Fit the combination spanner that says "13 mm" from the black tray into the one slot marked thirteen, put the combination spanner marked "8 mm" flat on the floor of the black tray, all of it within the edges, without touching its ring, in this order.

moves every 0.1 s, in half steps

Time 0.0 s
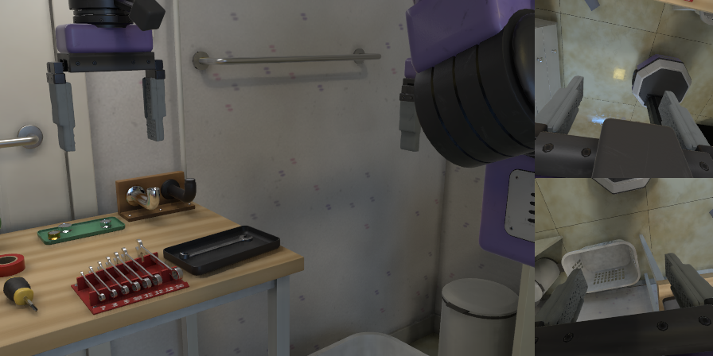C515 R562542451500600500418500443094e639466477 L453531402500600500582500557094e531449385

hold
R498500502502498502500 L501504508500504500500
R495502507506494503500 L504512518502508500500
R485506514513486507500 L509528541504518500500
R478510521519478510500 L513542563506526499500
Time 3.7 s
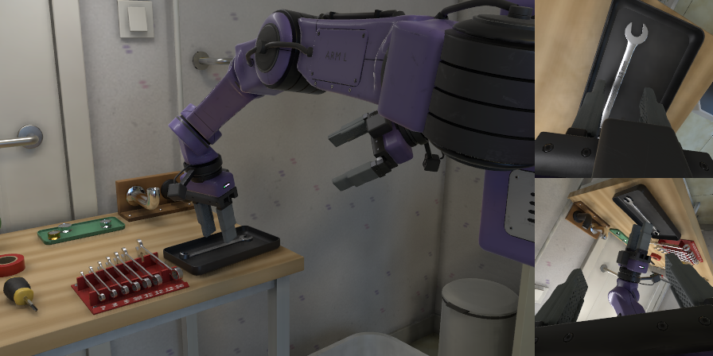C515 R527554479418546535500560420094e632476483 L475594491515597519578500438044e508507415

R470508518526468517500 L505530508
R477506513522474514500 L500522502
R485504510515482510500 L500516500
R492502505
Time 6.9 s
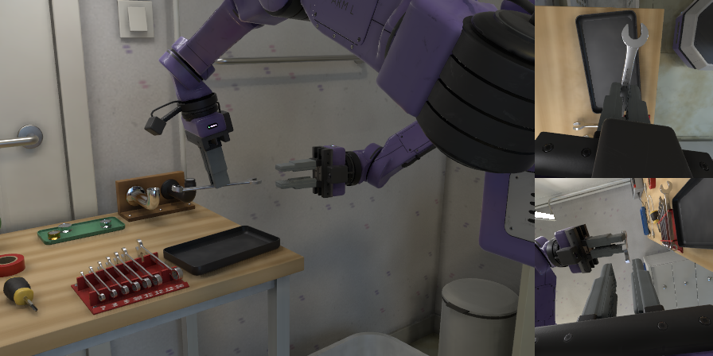C515 R503564493408500460501600498022e617517489 L476564482522597511542501409010e509484409

R496502500
R500500500
hold
hold
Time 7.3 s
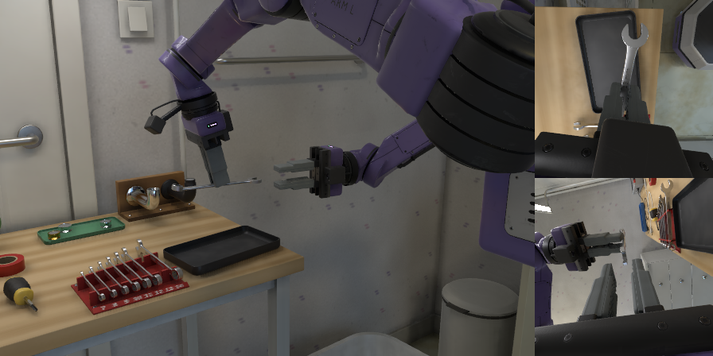C515 R502564493409500458500600500022e616517488 L477564482522597511542500409010e509485409

R492500497
R481500492
R464500482
R449498476
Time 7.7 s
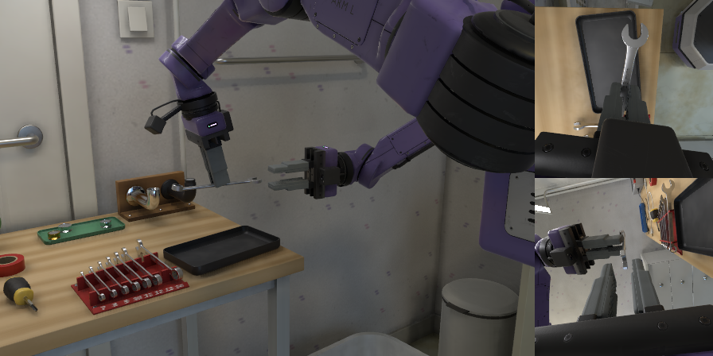C515 R498565492409500458500600500022e613518487 L477564482522597511542500409010e509485409

R445498474
R449500478
R466500484
R479500490
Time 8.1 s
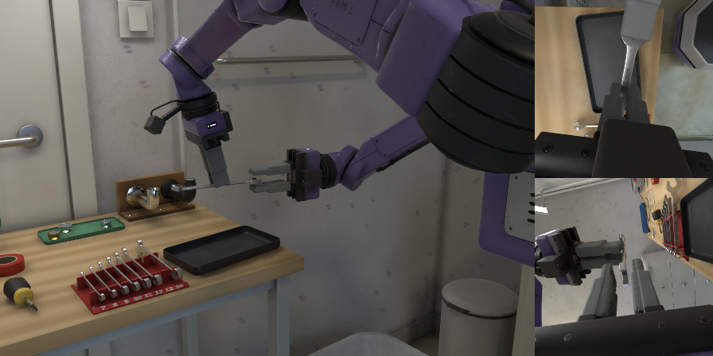C515 R490565488409500458500600500022e606520483 L476564482522597511542500409010e509485409

hold
hold
hold
R500500500500500502478
hold
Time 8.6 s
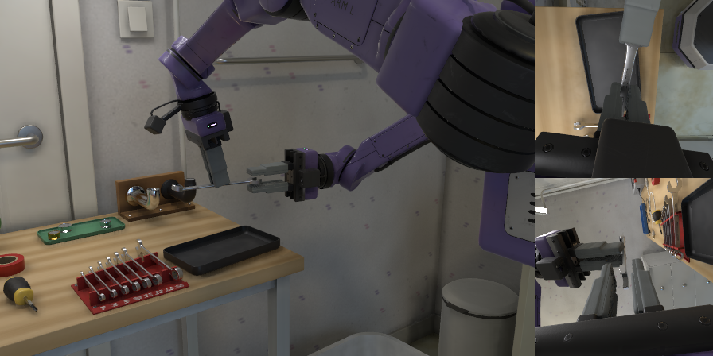C515 R489564488409500458500600500022e605521483 L477564482522597511542500409010e509485409

hold
hold
L500500498500500500516
hold
